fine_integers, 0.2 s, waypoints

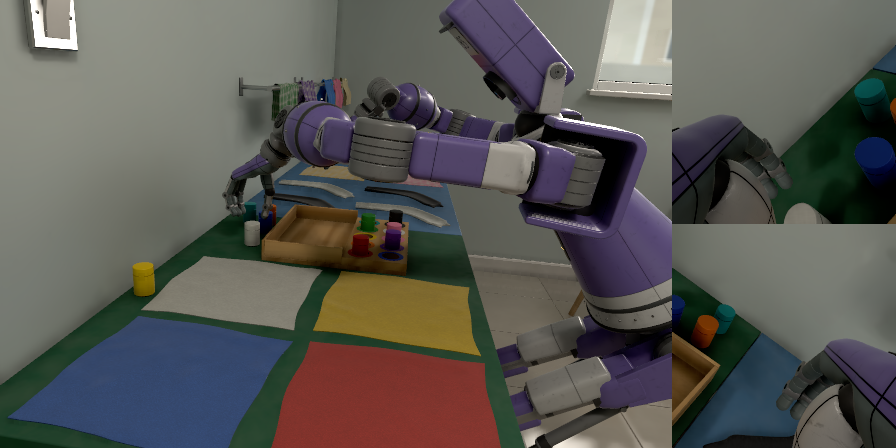R 580 -240 143, 0 0 -100, 99 10 0, 50, tips 15 14 124, 21 79 126, 4 79 125, -12 80 122. L 699 71 79, 0 0 -100, -99 14 0, 42, tips 15 -18 124, 21 -76 125, 4 -76 125, -12 -77 122. Base. Camera 288 1063 385, 21 -93 -29, -97 -23 6
57991,-24012,14273,21039,23307,22,4993,1495,1404,12401,2096,7884,12554,409,7911,12540,-1245,7990,12178,69888,7053,7901,-20535,23728,42,4239,1543,-1831,12413,2096,-7583,12528,373,-7556,12493,-1238,-7656,12202,0,0,0

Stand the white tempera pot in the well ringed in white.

58005,-23897,14235,20934,23401,-24,4941,1501,1413,12402,2093,7898,12554,412,7916,12536,-1239,7951,12177,69888,7053,6801,-20487,23797,14,4171,1552,-1817,12414,2093,-7587,12525,377,-7497,12485,-1235,-7660,12199,-2,9,0
